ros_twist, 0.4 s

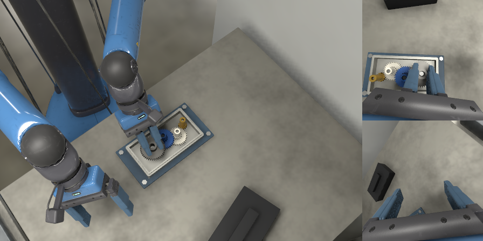R 548 -27 123, 50 21 -84, -23 -91 -36, 94. L 426 124 70, 53 7 -85, 13 -99 0, 21. Base. Camera 762 52 981, -37 16 -91, 40 92 0

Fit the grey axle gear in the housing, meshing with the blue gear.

right_twist: {linear: {x: 0.000, y: 0.000, z: 0.000}, angular: {x: 0.00, y: 0.00, z: 0.00}}
right_gripper: {position: 0.094}
left_twist: {linear: {x: 0.000, y: -0.002, z: -0.023}, angular: {x: 0.00, y: 0.00, z: 0.00}}
left_gripper: {position: 0.000}
cmd_vel: {linear: {x: 0.000, y: 0.000}, angular: {z: 0.000}}
